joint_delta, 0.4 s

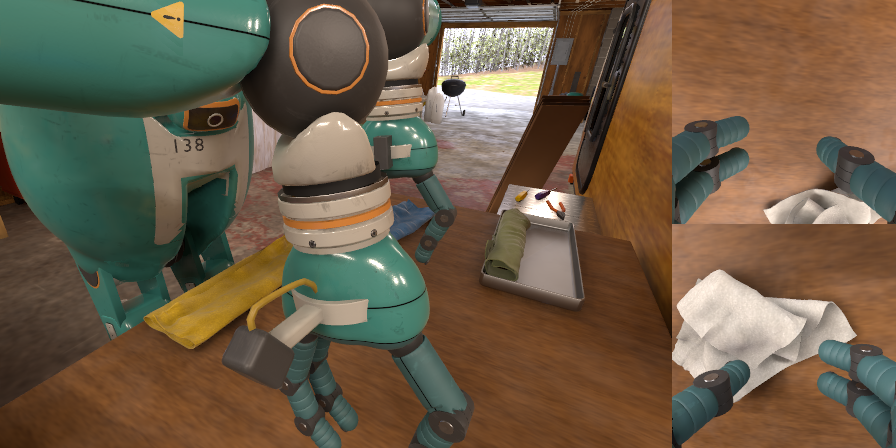R joints 81 59 -73 88 78 -74 -131, 567 -239 908, 23 0 -97, -97 1 -23, 43, tips 0 -31 145, 12 30 147, -12 29 147. L joints 98 26 -78 81 -96 83 82, 494 -39 942, 14 0 -99, 98 11 14, 43, tips 0 30 144, 12 -30 146, -12 -30 147. Torso joints 481. Base. Camera 624 -394 1138, -47 78 -41, 85 53 3

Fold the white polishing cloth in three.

R474485492488477527503482t500511500i500488500m500488500 L487522506539516508549491t500495502i500506501m500506500 B500500500
